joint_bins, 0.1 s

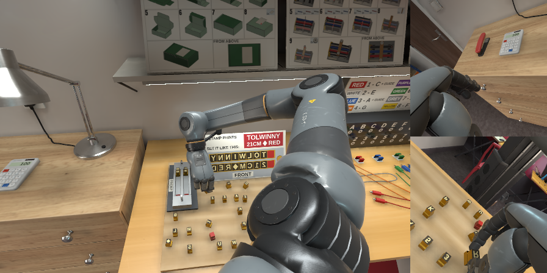R joints 46 97 -74 97 -56 88 39, 354 -376 973, 0 0 -100, -79 61 0, 0, tips 16 35 123, 24 58 124, 6 45 64, -13 42 57. L joints 42 56 -21 124 51 -99 50, 569 208 1183, 0 0 -100, -100 0 0, 96, tips 17 13 122, 29 -106 123, 6 -107 125, -18 -107 121. Torso joints 725. Base. Head -51 38. Camera 105 -67 1494, 50 -62 -61, -78 -63 0

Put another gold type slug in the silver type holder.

125 129 128 124 141 117 146 0 128 128 128 128 128 128 128 128 128 128 128 128 128 128 128 128 128 128 128 255 128 128 128 128 128 128 128 128 128 128 128 128 128 128 128 128 128 128
